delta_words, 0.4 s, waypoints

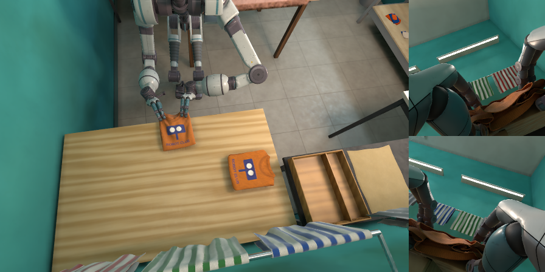R -220 1023 476, 46 20 -87, 4 -98 -21, 23, tips 22 34 153, 30 78 155, 6 77 155. L -96 1025 498, -11 20 -97, -3 98 21, 24, tips 22 -32 153, 30 -76 155, 6 -78 155. Base. Camera 1814, 3 94 33, 100 -3 0

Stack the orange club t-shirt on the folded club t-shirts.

R left 1 up 3 away 2 close 17t500509500i500490500m500491500 L left 1 up 3 away 2 close 16t500491500i500510500m500508500 B500500500
